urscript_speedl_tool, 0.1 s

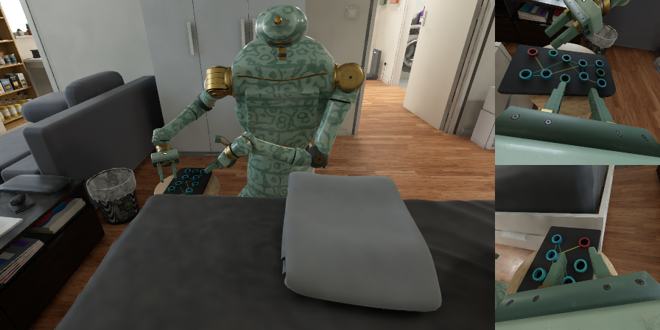R -362 581 996, 24 58 -78, -96 1 -29, 43. L -188 560 1037, -77 60 22, 27 0 96, 44. Camera 1107, -2 47 88, 100 5 0

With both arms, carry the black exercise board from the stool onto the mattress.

speedl(in_tool([-0.075, -0.005, 0.071, 0.00, 0.00, 0.00]), a=5) # right
rq_move(156) # right
speedl(in_tool([0.000, 0.000, 0.000, 0.00, 0.00, 0.00]), a=5) # left
rq_move(153) # left
